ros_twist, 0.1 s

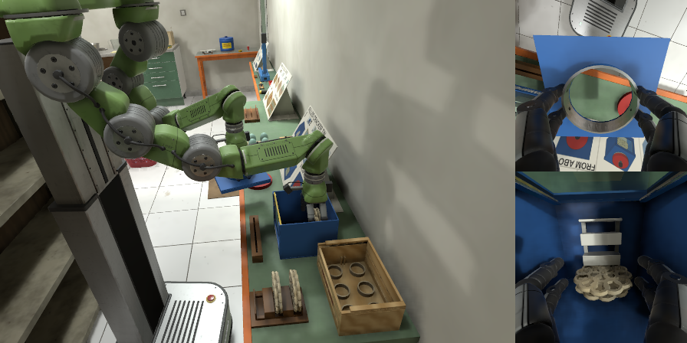R 591 -41 74, 0 0 -100, -12 99 0, 108, tips 18 -62 147, 18 62 147, -18 61 147, -18 -62 147. L 343 146 156, 0 0 -100, -38 92 0, 96, tips 19 55 147, 18 -57 148, -18 -57 148, -18 55 148. Base. Camera 504 -793 699, -9 86 -51, 100 6 -6

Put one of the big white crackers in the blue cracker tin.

right_twist: {linear: {x: -0.008, y: -0.007, z: 0.204}, angular: {x: 0.00, y: 0.00, z: 0.00}}
right_gripper: {position: 0.109}
right_thumb: {thumb_x: 0.000, thumb_y: -0.014, thumb_z: 0.000}
right_index: {index_x: 0.000, index_y: 0.000, index_z: 0.000}
right_middle: {middle_x: 0.000, middle_y: 0.013, middle_z: 0.000}
right_ring: {ring_x: 0.000, ring_y: -0.013, ring_z: 0.000}
left_twist: {linear: {x: 0.000, y: 0.000, z: 0.000}, angular: {x: 0.00, y: 0.00, z: 0.00}}
left_gripper: {position: 0.081}
left_thumb: {thumb_x: 0.000, thumb_y: 0.000, thumb_z: 0.000}
left_index: {index_x: 0.000, index_y: 0.000, index_z: 0.000}
left_middle: {middle_x: 0.000, middle_y: 0.000, middle_z: 0.000}
left_ring: {ring_x: 0.000, ring_y: -0.010, ring_z: -0.005}
cmd_vel: {linear: {x: 0.000, y: 0.000}, angular: {z: 0.00}}
